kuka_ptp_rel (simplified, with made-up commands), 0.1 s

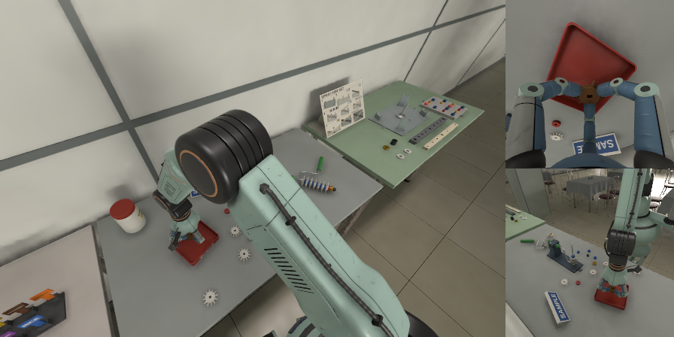R joints -31 44 96 -6 35 3, 438 273 46, 0 0 -100, 84 54 -1, 25, tips 0 -21 131, 18 10 132, -17 9 132. Torso joints 291. Base. Camera 46 182 755, 65 -24 -73, -35 -94 0

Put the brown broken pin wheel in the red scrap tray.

GRIP(9.9)
